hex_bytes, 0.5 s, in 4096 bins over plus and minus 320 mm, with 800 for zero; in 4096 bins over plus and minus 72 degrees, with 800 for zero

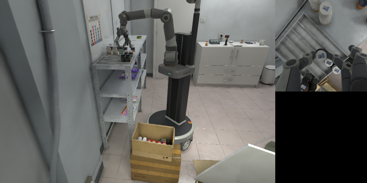R -178 354 1734, -18 97 14, 83 7 56, 30, tips 0 -28 176, 30 96 176, 0 25 178, -30 95 176. Base. Camera 1577, -1 46 89, 100 3 0

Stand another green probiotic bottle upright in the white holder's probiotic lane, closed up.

7F98278A57F780B7FDE6A800800800800800800800800800800800800800800800
